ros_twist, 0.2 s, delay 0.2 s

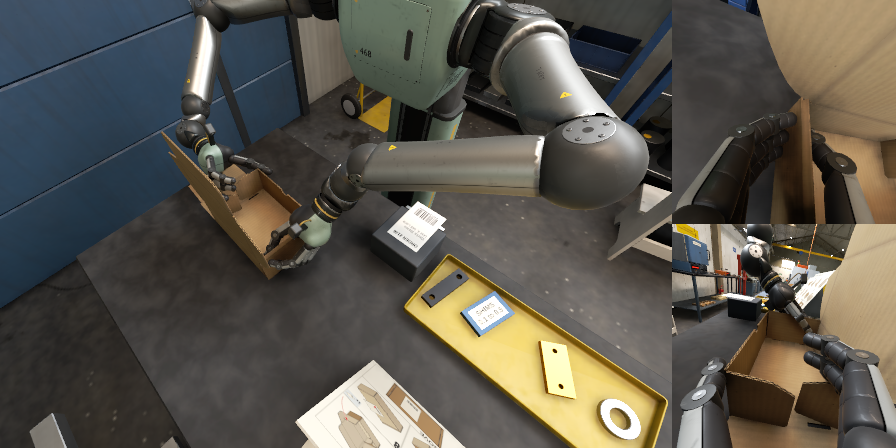R 516 -124 86, 2 100 -8, 97 0 25, 90, tips 0 -78 144, 23 30 147, 0 31 147, -23 52 146. L 587 98 51, 74 -22 -64, -4 -96 29, 12, tips 0 29 153, 23 5 143, 0 -1 145, -23 -6 147. Base. Camera 707 421 632, -38 -42 -82, -69 72 -5

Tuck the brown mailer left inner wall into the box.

right_twist: {linear: {x: 0.000, y: 0.000, z: 0.000}, angular: {x: 0.00, y: 0.00, z: 0.00}}
right_gripper: {position: 0.087}
right_thumb: {thumb_x: 0.000, thumb_y: 0.000, thumb_z: 0.000}
right_index: {index_x: 0.000, index_y: 0.000, index_z: 0.000}
right_middle: {middle_x: 0.000, middle_y: 0.000, middle_z: 0.000}
right_ring: {ring_x: 0.000, ring_y: 0.000, ring_z: 0.000}
left_twist: {linear: {x: 0.004, y: -0.007, z: -0.004}, angular: {x: 0.60, y: -0.04, z: -0.01}}
left_gripper: {position: 0.000}
left_thumb: {thumb_x: 0.000, thumb_y: 0.005, thumb_z: 0.000}
left_index: {index_x: 0.000, index_y: 0.005, index_z: -0.003}
left_middle: {middle_x: 0.000, middle_y: 0.000, middle_z: 0.000}
left_ring: {ring_x: -0.003, ring_y: -0.016, ring_z: 0.007}
cmd_vel: {linear: {x: 0.000, y: 0.001}, angular: {z: 0.00}}
